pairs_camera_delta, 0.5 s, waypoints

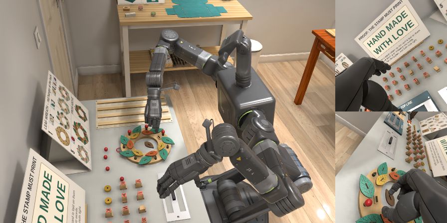R -50 73 1524, -3 80 60, 1 60 -80, 15, tips 15 26 125, 15 68 126, 7 43 74, -10 40 66, -22 39 60. L 37 226 991, -6 78 62, 98 -6 17, 96, tips 15 12 123, 21 -106 124, 4 -106 125, -13 -107 122, -28 -104 102. Base. Camera 1898, 3 -78 -62

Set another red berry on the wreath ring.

R: position x=-180 y=+36 z=-56 rotation rx=-0.9 ry=+26.2 rz=+20.9 grip=-1 thumb thumb_x=+0 thumb_y=+0 thumb_z=+0 index index_x=+0 index_y=+0 index_z=+0 middle middle_x=+0 middle_y=+0 middle_z=+0 ring ring_x=+0 ring_y=+0 ring_z=-1 little little_x=+0 little_y=+0 little_z=-1 | L: position x=+0 y=+0 z=+0 rotation rx=+0.0 ry=+0.0 rz=+0.0 | base forward=+0 left=+0 turn_left=+0.0
